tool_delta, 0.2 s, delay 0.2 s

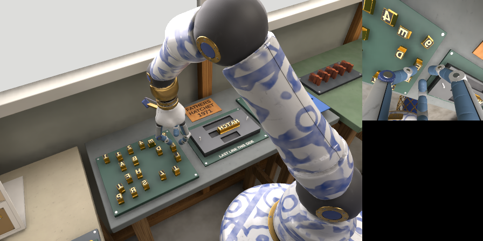R -58 614 555, 6 100 2, 90 -6 44, 26, tips 0 -21 147, 18 11 147, -18 10 147. Base. Camera 665, -4 69 72, 100 6 0

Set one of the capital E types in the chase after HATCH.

R501487501501500501500t500500500i500500500m500500500 B500500500
